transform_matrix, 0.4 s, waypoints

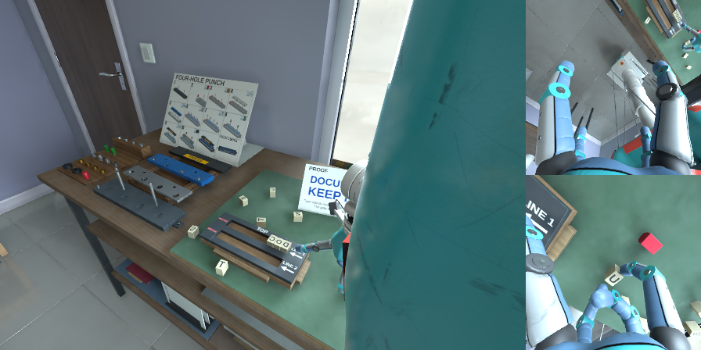R 124 -412 46, -1 0 -100, -100 4 1, 73, tips 0 -104 100, 22 0 124, 0 -17 79, -21 0 123. L 348 -67 477, 0 0 -100, 0 -100 0, 126, tips 0 73 123, 73 0 123, 0 -73 123, -73 0 123. Base. Head -60 32. Camera 120 -78 466, 42 -73 -53, -87 -50 0
right matrix: -0.044 -0.999 -0.006 0.124 -0.999 0.044 -0.002 -0.412 0.003 0.006 -1.000 0.046; gripper: 0.073; thumb: 0.000 -0.104 0.100; index: 0.022 0.000 0.124; middle: 0.000 -0.017 0.079; ring: -0.021 0.000 0.123
left matrix: 1.000 0.000 -0.001 0.348 0.000 -1.000 0.000 -0.067 -0.001 0.000 -1.000 0.477; gripper: 0.126; thumb: 0.000 0.073 0.123; index: 0.073 0.000 0.123; middle: 0.000 -0.073 0.123; ring: -0.073 0.000 0.123
base: 0.000 0.000 0.000
head: -1.048 0.560

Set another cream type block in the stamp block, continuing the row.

right matrix: -0.045 -0.999 -0.005 0.125 -0.999 0.045 -0.003 -0.412 0.003 0.005 -1.000 0.043; thumb: 0.000 -0.104 0.101; index: 0.020 0.000 0.124; middle: 0.000 -0.017 0.080; ring: -0.019 0.000 0.124
